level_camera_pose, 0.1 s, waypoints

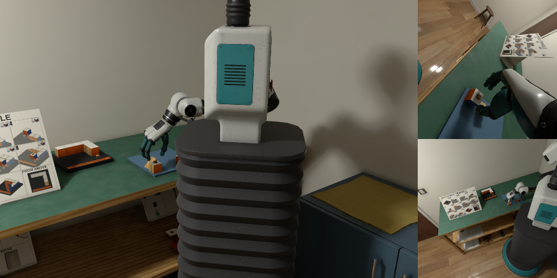R -201 559 1457, -14 97 20, -80 0 -60, 47, tips 15 16 124, 24 78 126, 6 77 125, -10 40 66, -22 39 60. Base. Camera 639, 0 32 95, 100 -1 0
R450640614486597520420500440047t500500500i500500500m500500500r500500500l500500500 B500500500

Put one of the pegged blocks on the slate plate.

R449648614486597520420500440047i500501500r500500499
